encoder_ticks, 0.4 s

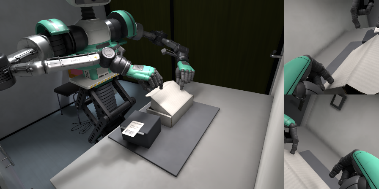R joints 90 63 -96 134 40 -43 69, 434 -52 1026, 16 31 -94, 87 41 29, 23, tips 15 21 124, 15 73 125, 7 43 74, -10 40 66, -21 39 60. L joints 32 65 -44 115 92 -33 -10, 454 124 959, 3 -46 -89, -73 60 -34, 20, tips 15 -23 125, 14 -72 126, 7 -44 74, -10 -40 66, -22 -39 60. Torso joints 306. Base. Camera 794 -521 1321, -60 65 -47, 77 63 -11
3071,2761,952,3570,2498,1554,2837,23,15,21,124,15,73,125,7,43,74,-10,40,66,-21,39,60,2417,2789,1551,3359,3097,1672,1929,20,15,-23,125,14,-72,126,7,-44,74,-10,-40,66,-22,-39,60,306,0,0,2048

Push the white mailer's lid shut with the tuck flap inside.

3070,2478,959,3583,2381,1165,3088,23,15,20,124,15,74,125,6,43,74,-10,40,66,-21,39,60,2419,2792,1551,3363,3093,1670,1935,19,15,-23,125,16,-69,125,7,-44,74,-10,-40,66,-21,-39,60,304,0,0,2048
